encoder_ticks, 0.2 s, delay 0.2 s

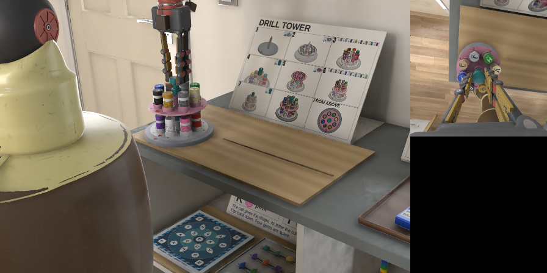R joints -24 16 34 90 0 40 -167, 545 231 176, 0 0 -100, 19 -98 0, 32. Torso joints 305. Base. Camera -297 -745 550, 64 66 -40, 71 -71 -5
1774,2227,2435,3069,2050,2505,150,32,305,0,0,2048

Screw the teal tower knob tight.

1774,2228,2435,3068,2050,2507,551,24,305,0,0,2048
